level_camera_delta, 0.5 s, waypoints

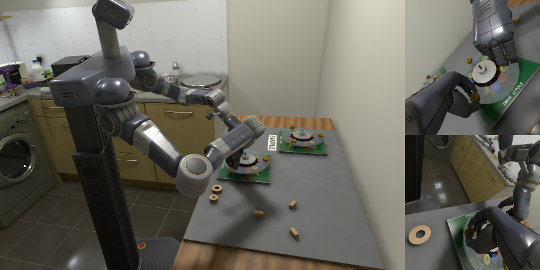R 84 632 961, 0 100 -1, -41 0 91, 18, tips 14 30 124, 24 64 125, 6 62 125, -10 40 63, -21 39 57. L 117 633 1105, -1 100 0, -85 -1 53, 17, tips 15 -31 124, 23 -64 125, 6 -62 125, -10 -40 63, -21 -40 56. Base. Camera 707, -3 45 89, 100 6 0

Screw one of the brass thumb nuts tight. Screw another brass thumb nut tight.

R499501499500613500484t504520494i499491498m500492497r500501495l500501496 L501500499500600500485t502478492i499510497m500508496r500500496l500500497 B500500500
